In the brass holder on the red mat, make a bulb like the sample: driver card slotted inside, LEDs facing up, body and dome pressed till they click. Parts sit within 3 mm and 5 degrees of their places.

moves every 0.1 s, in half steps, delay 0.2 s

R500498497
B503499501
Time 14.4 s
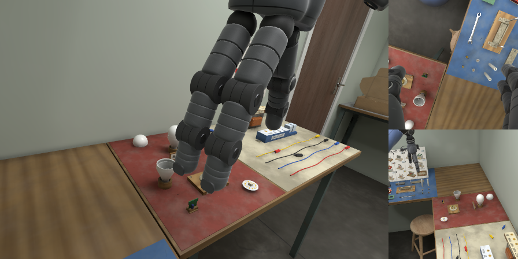C523 R519520308500600500437499422152t500408677i515590678m485590678e608413371

B510497502
B521494504
B531491506
B538488508
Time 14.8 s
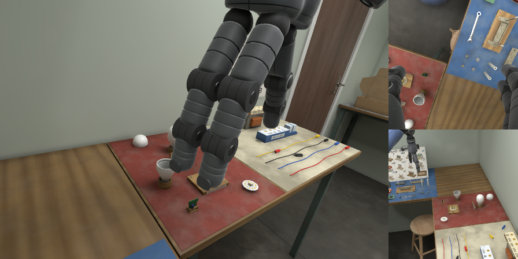C523 R516520310499600500438500422152t500408677i515590678m485590678e604413374

B543486509
B546486509
B547486509
B543487508
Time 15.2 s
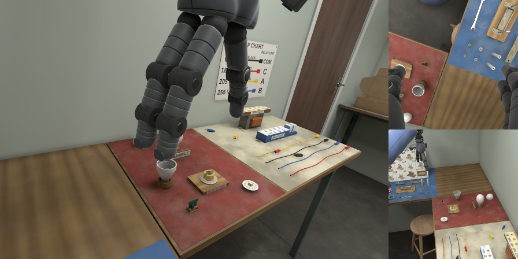C523 R505520322500600499439499420152t500408677i515590678m485590678e592413387

B537489507
B529491506
B520494504
hold
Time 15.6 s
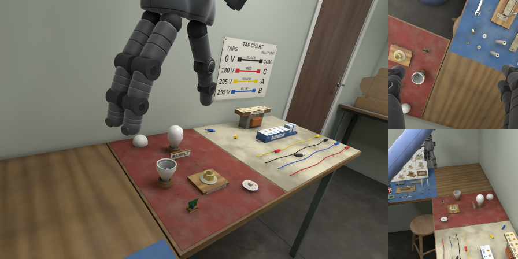C523 R493520332500600499441499419152t500408677i515590678m485590678e580413399

hold
hold
R499512513500496500500t500508500i500492500m500492500
R496530532500490500500t500512500i500488500m500488500
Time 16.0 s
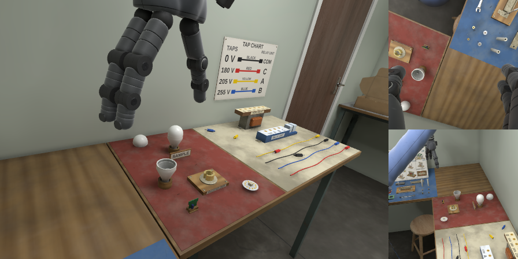C523 R493520332500600500441499419152t500408677i515590678m485590678e578412400

R497548554500484500500t500511500i500489500m500489500
R499554567500480500500t500509499i500490499m500490499
R503558579500476500500t500507499i500489499m500489499
R500558583500474500500t500506500i500489500m500489500e511522546
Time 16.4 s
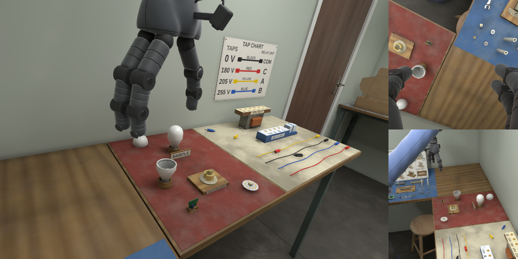C523 R492529343500600499450500413132t500422677i515576678m485576678e579417407

R500562586501474502500t500506500i500488500m500488500
R500560583501476502500t500507500i500488500m500488500
R499564582501476502500t500508500i500488500m500488500
R498568580500474500500t500508500i500488500m500488500
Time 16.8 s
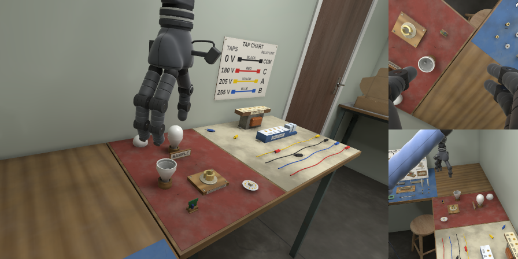C523 R492542361500600499467499406109t500430677i515561678m485561678e581421417

R498574573502474499500t500509500i500488500m500488500e498536531
R500580562503476500500t500509500i500490500m500490500e493536525
R501584546501476502500t500509500i500495500m500495500e490540520
R502580533501478502500t500509500i500497500m500497500
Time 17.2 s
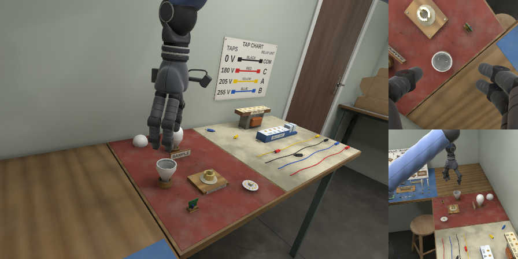C523 R492558377501600500485500401084t500441677i515547678m485547678e581429424

R501566519501484502500t500510500
R499544506501490502500t500502500i500497500m500497500
R502522499501494502500t500511499i500489499m500489499
Rt500502500i500499500m500499500
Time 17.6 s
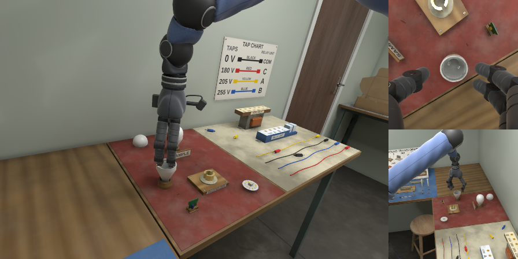C523 R492572382500600500497500400071t500451677i515544678m485544678e579436426

R500496497t500512498i500494499m500494499
Rt500499500i500505500m500505500
R500498497
hold
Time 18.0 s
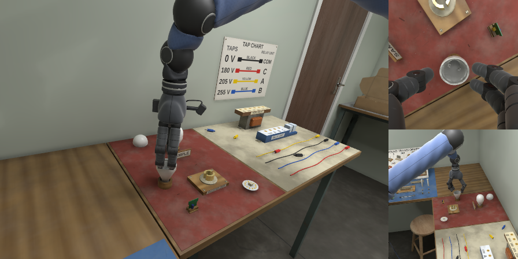C523 R492573382500600500499500400058t500459676i515539677m485539677e579436427

hold
R501496494
hold
hold
hold
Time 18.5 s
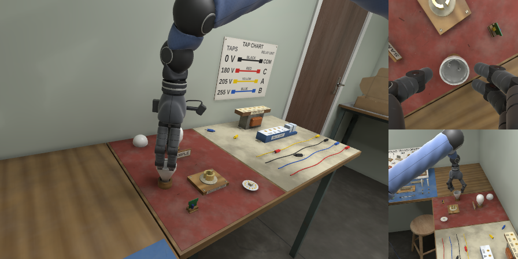C523 R492573381500600500499500400066t500455676i515543678m485543678e579436427

R497512500
R496528501
R497534500
R500526497
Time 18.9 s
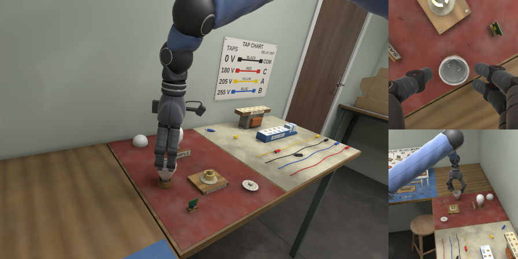C523 R491576382500600500498500400066t500455676i515543678m485543678e578438427

R500512497500500500500
hold
hold
Rt500504500i500496500m500496500
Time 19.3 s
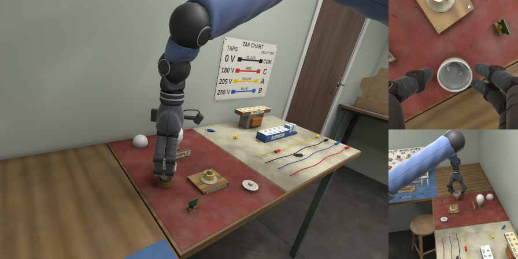C523 R491580382500600500498500400066t500455676i515543678m485543678e577441427

Rt500505500
Ri500495500m500495500
Rt500505500i500496500m500496500
Rt500505500i500496500m500496500
Rt500505500i500496500m500496500
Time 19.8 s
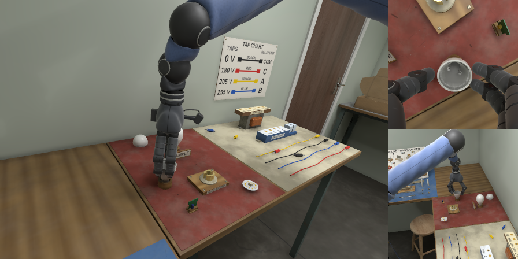C523 R491580382500600500498500400058t500459676i515539678m485539678e577441427

Rt500505500i500496500m500496500
Rt500499500i500501500m500496500
Rt500504499i500497500m500498500
Rt500512497i500492498m500493498
Rt500520495i500486497m500487497
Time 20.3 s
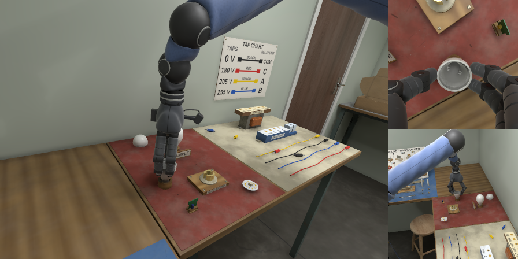C523 R491580382500600500498500400052t500462677i515537678m485535678e577441427

Rt500520495i500485497m500486497
Ri500484497m500484497
hold
Rm500484496
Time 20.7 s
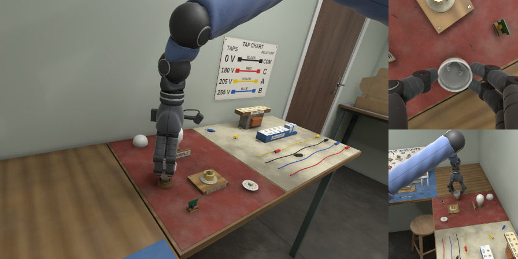C523 R491580382500600500498500400047t500466676i515536678m485535678e577441427

Rt500519494i500484496
hold
R500494497
R500480497e500490493
R503466498e505480494
R512454499500508500500
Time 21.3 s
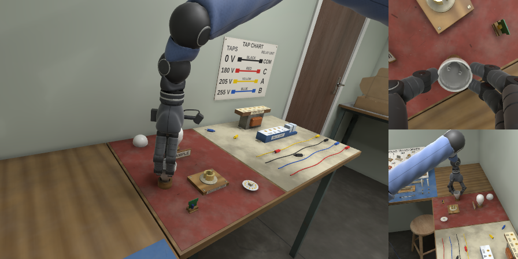C523 R491579382500600500498500400047t500465676i515536678m485535678e577440427

R526454501500516500500
R543460509500526500500
R558470513500532500500
R569478514499536498500e545492546
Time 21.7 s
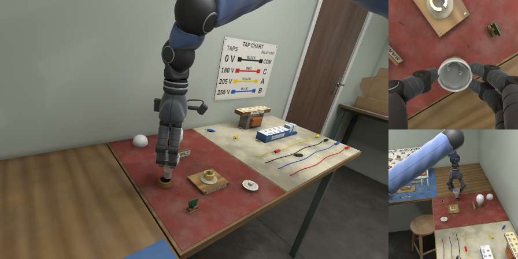C523 R496570383499600500488500401047t500465676i515536678m485535678e583435430

R571482513499536498500
R570488512499536498500
R571492513502536499500
R568498513502532499500
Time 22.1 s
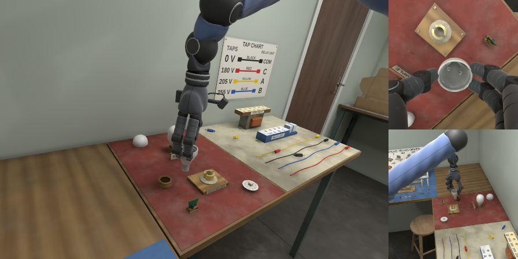C523 R509567386499600499466499406047t500465676i515535678m485535678e593433441

R561502510499530498500
R545506507499522498500e525512529
R530508504499516498500e513508515
R514508500502510499500
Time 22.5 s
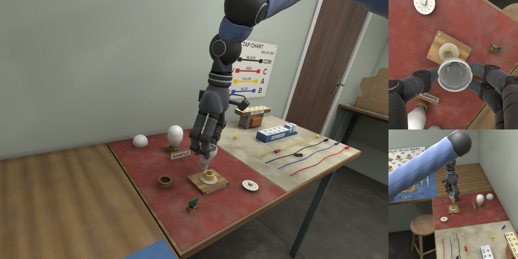C523 R522567389499600499445499417047t500465676i515535678m485535678e602434449

R507508500502506499500
hold
hold
R500498497
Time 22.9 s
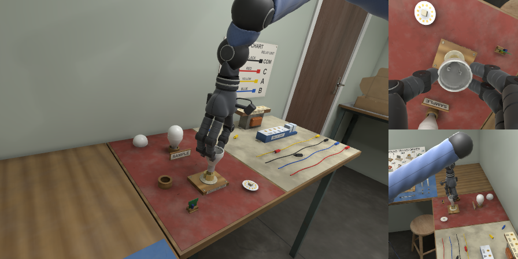C523 R525569390500600500440500420047t500465676i515535678m485535678e602435450

hold
hold
R498502497
R495508496
R496514498
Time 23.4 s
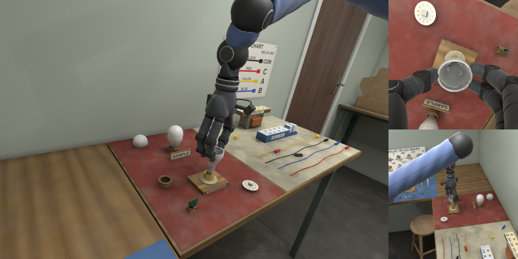C523 R525569390500600500440500420047t500465676i515535678m485535678e602435449

R500514497
R502508496498500501500
hold
hold
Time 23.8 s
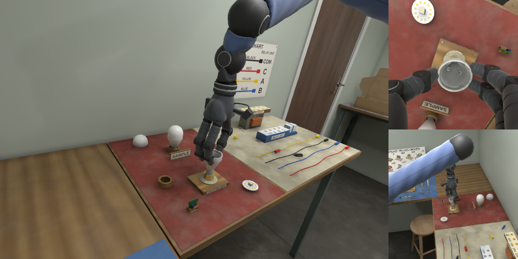C523 R524573390500600500440499420047t500465676i515535678m485535678e601437450

R500502497
R499508498
R499512498
R500512497
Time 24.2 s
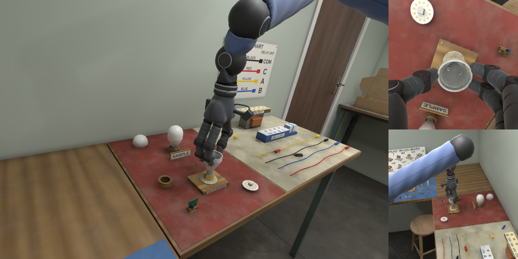C523 R524574390499600499440499420047t500465676i515535678m485535678e601438450

R502512496
R502512496
R502514496
R500518497
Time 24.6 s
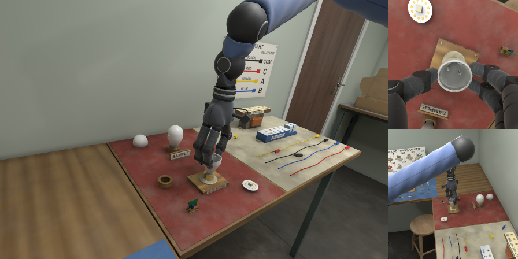C523 R524576390499600499440499420047t500465676i515535677m485534677e600440451

hold
hold
R502504496
R502496496e499494496
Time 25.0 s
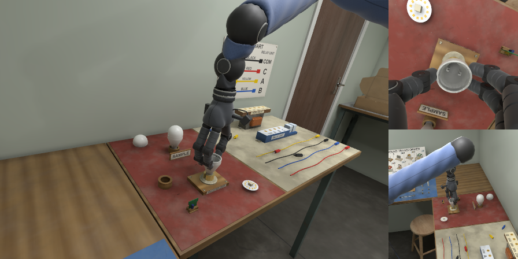C523 R524576390499600499440499420047t500465676i515534677m485534677e600441451

R502492496
R502488496
hold
hold
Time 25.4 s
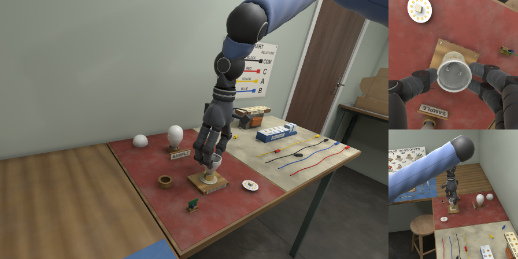C523 R524576390499600499440499420047t500464676i515534677m485534677e600439450

Rt500516496i500487497m500487497
Rt500509501i500495501m500495501
Rt500486507i500517506m500517506
Rt500460505i500536505m500538505
R500496497t500450499i500550499m500550499
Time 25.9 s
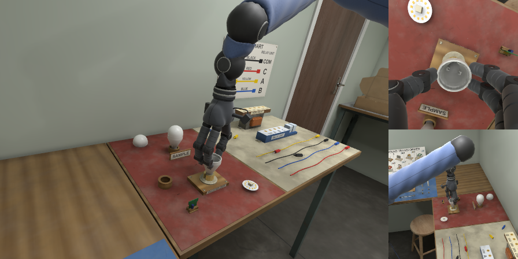C523 R524575390499600499440499420052t500462679i515537680m485537680e600439450

Rt500460494i500539495m500539495
Ri500523494m500522494
Rt500491497i500509497m500509497
Rt500498499
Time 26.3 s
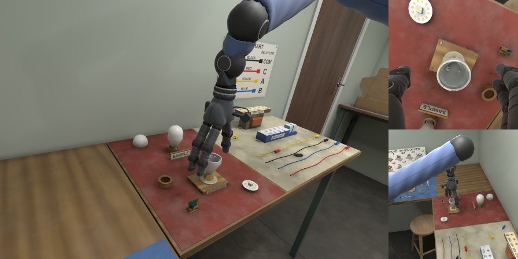C523 R524575389499600499440499420152t500412678i515587679m485587679e600438450

R500494497t500503500i500496500m500496500
R499480496502496499500t500512500i500488500m500488500
R499466491500488500500i500488500m500488500
R493464480500476500500t500510499i500490499m500490499
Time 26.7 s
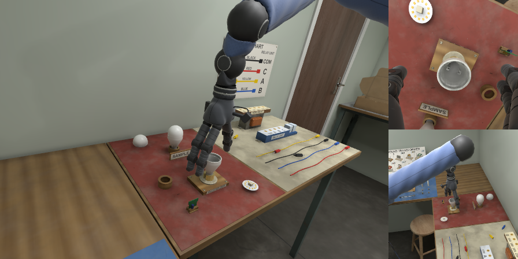C523 R524573389500600499440499420147t500414678i515584679m485584679e600438450

R490470468500466500500t500507499i500489499m500489499
R484478457502462499500t500506500i500489500m500489500e476478466
R484484453502462499500t500506500i500488500m500488500e472482464
R485488454500462500500t500506500i500487500m500487500e473486465
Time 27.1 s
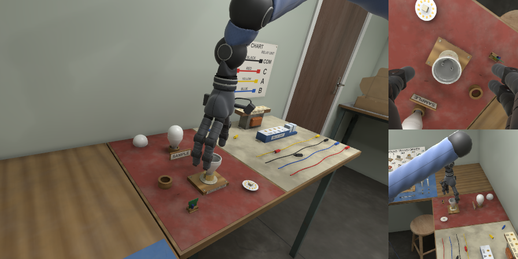C523 R522567384500600499459499409121t500426677i515569678m485569678e598433445

R485494454500462500500t500507500i500488500m500488500e474490470
R485498454500460500500t500508500i500488500m500488500e471494467
R484502453500460500500t500509500i500488499m500488499e470498468
R483506456500462500500t500509499i500488494m500488494e470500468
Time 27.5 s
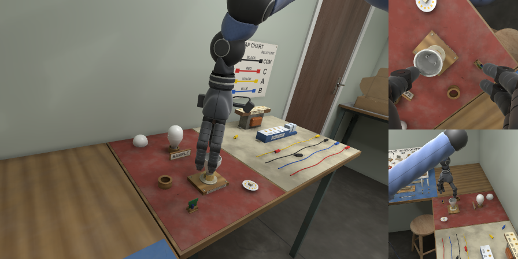C523 R519566375500600500486500401098t500434677i515555678m485555678e592429437

R484510457500462500500t500509500i500488489m500488489e470502468
R487516458500462500500t500510500i500487484m500487484e471506469
R488520459500462500500t500510499i500489488m500489488e470508472
R489528464500462500500t500512492i500489493m500490493e469512473
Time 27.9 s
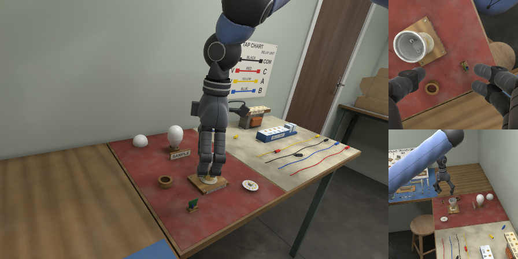C523 R515569366500600500515500401070t500445677i515538667m485538667e586429430

R490534468498460501500t500512487i500490498m500490498e470516475
R491538474498462501500t500512484i500487499m500487499
R494538482500464500500t500511489i500490500
R498536487501466502500t500509494i500495500m500495500
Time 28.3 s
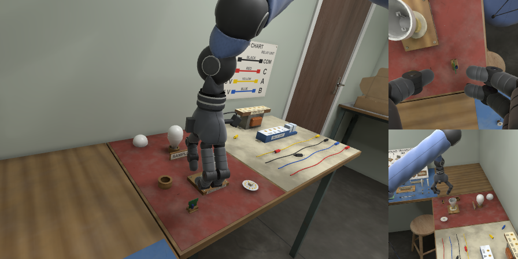C523 R513576360501600500542499409040t500462664i515524660m485524660e580431424

R499530491501470502500t500507499i500497500m500497500
R501522494500478500500t500505500
R500516497500486500500t500506500
Rt500507500
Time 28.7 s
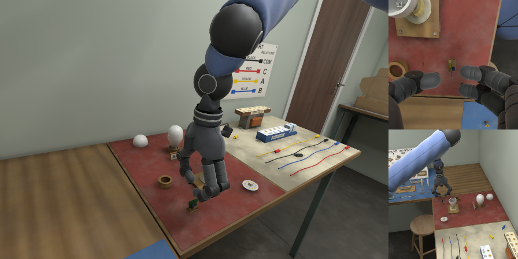C523 R512583358501600500560500420024t500472659i515518660m485518660e576434421

Rt500506500
R500498497t500505500
Rt500502499i500498500m500498500
R500500497t500502500i500500501m500500501
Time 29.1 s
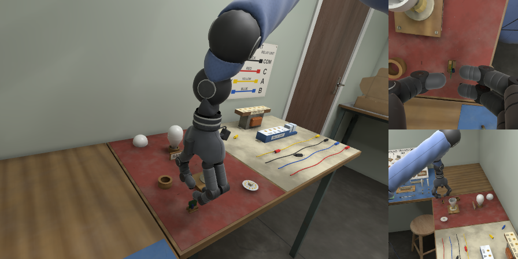C523 R512584358500600500563500422017t500479659i515518660m485518660e576435421

R499512498500506500500t500502499i500498499m500498499
R497524500498512501500t500501500i500501500m500501500
R497530500498510501500e490526503
R499524498t500500501e490520500
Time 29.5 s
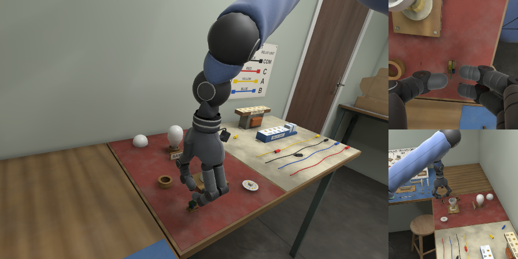C523 R512587358500600500559500419013t500481658i515516660m485517659e575437422

R500516497
R500508497
hold
hold
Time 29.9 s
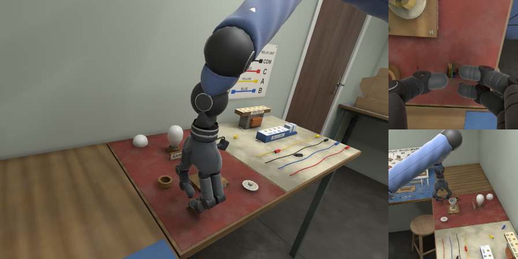C523 R512591359500600499558499418014t500481659i515517660m485518660e574440422

Rt500505500i500496500m500496500
Ri500495500
Rt500505500i500495500m500495500
Rt500504500i500495500m500495500
Rt500504500i500495500m500495500
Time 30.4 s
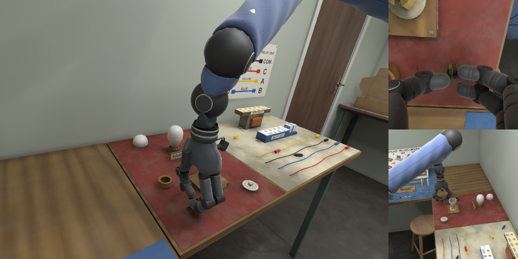C523 R512591359500600499558499418007t500485659i515514660m485515660e573440422

Rt500504500i500495500m500495500
Rt500504500i500496500m500496500
Rt500501499i500499500m500499500
Rt500502498i500498499m500498499
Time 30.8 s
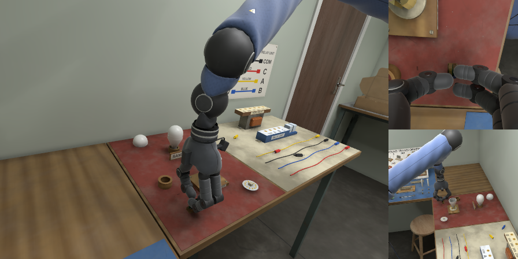C523 R512591359500600499558499419000t500490659i515508660m485509660e573440422

hold
Rt500503498i500497499m500498499
R500496497
R500484497
R502472499
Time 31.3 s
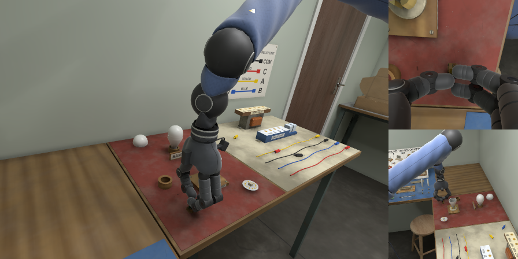C523 R512591359500600499558499418000t500490659i515508660m485508660e574440422

R503458505
R509448516
R517438537e542458524
R523432557e555450532
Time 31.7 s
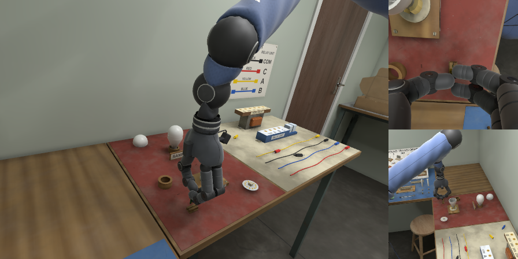C523 R512584360500600499558500418000t500490659i515507660m485508660e577435424

R528436571e563454541
R533442577
R535454580
R534466579
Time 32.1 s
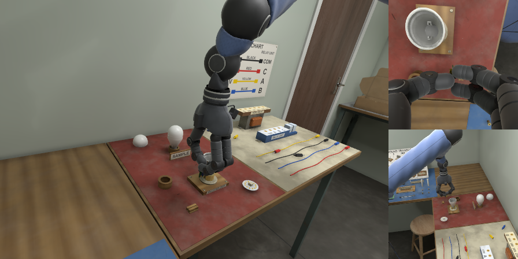C523 R518571374499600499558500419000t500490659i515507660m485508660e591425432

R527488562e540492533
R518512539
R507524517
R502526503
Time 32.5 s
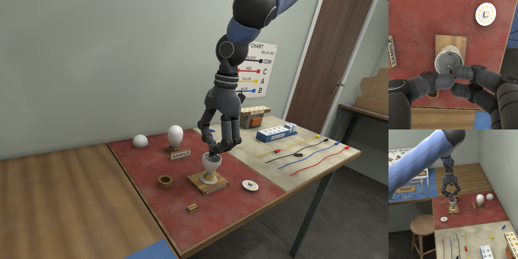C523 R524568388499600499558499419000t500490659i515507660m485508660e601422440

R500518497
R500512497
hold
hold
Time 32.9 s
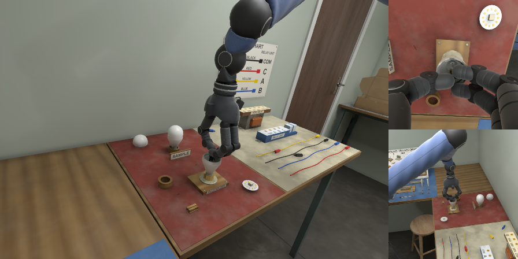C523 R524573389500600499558499419000t500490659i515507660m485508660e599425441

hold
R500504497502500499500
R498512497
R498514497
R500510497
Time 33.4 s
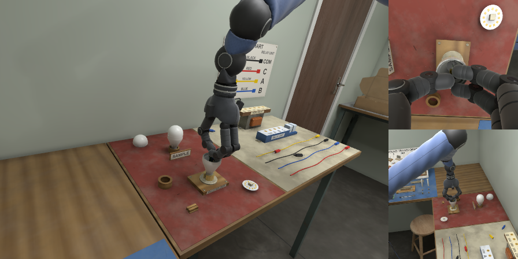C523 R524574389500600500558500419000t500490659i515507660m485508660e598426441

R503504498
hold
R500498497
hold
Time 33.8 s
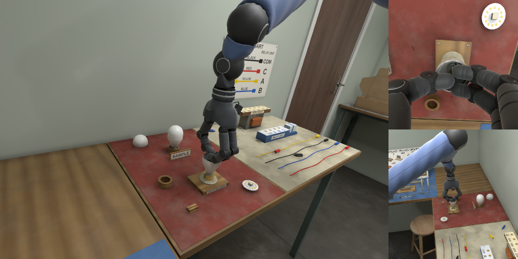C523 R524576389500600500558500419000t500490658i515507660m485508660e598427441

hold
hold
R499498496
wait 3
Rt500501500i500499499m500499500
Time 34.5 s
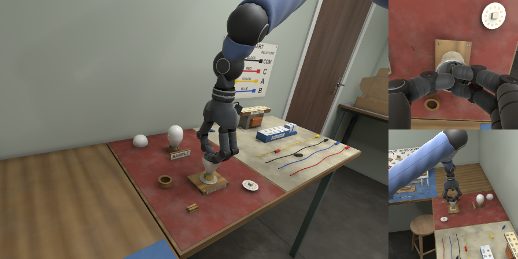C523 R524576389500600500558500419000t500490658i515507660m485508660e597428441

Rt500501500i500499500m500499500
Rt500498500i500502500m500502500
Rt500497500i500503500m500503500
Rt500494500i500507500m500506500
Rt500492500i500509500m500509500
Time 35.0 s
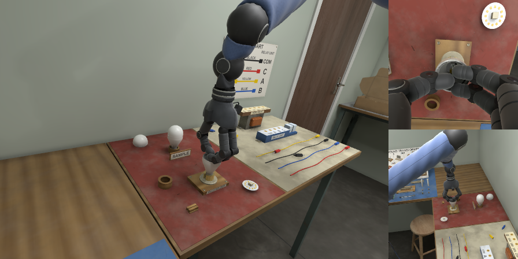C523 R524576389500600500558500419000t500490659i515508660m485508660e597428441

hold
hold
hold
hold
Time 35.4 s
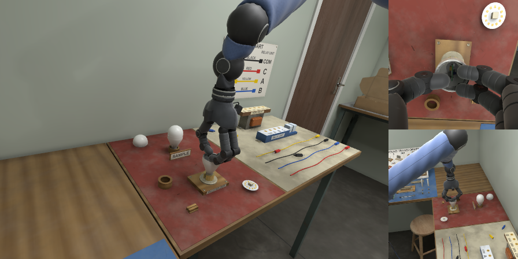C523 R524576389500600500558500419013t500482659i515517660m485517660e597428441

R500488497t500498500i500502500m500502500
R500472497
R500460497e514476495
R500456497
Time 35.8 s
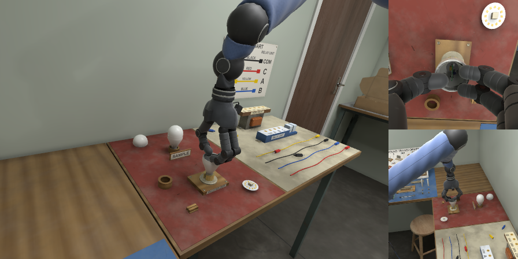C523 R524575389500600500558500419016t500480658i515518660m485518660e598426441

R499466498
R499484498500502500500
hold
hold
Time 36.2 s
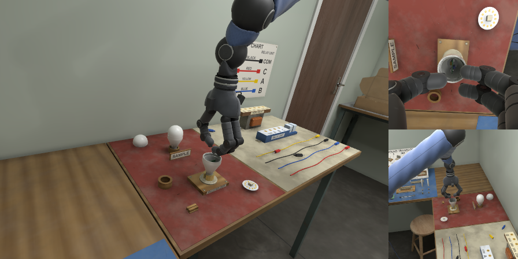C523 R524567389500600500558500419017t500479659i515519660m485519660e601422440

hold
R518492494
R537492493500498500500
R564510494
